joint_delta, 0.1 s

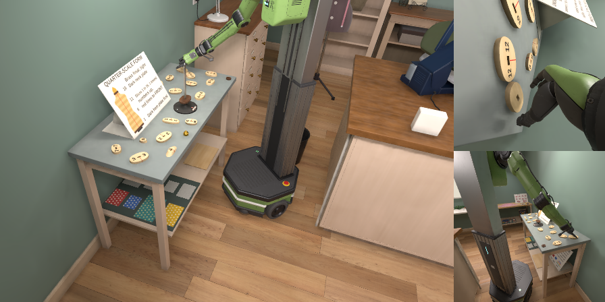R joints -12 39 46 17 -15, 336 -595 821, 32 -67 -67, 91 42 1, 52, tips 15 1 125, 15 93 125, 6 43 74, -10 40 66. Torso joints 892. Base. Camera 1098 1340 1811, -40 -66 -64, -88 47 6

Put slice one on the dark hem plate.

R485509526486512501t500500500i500500500m500500500r500500500 T472 B500500500
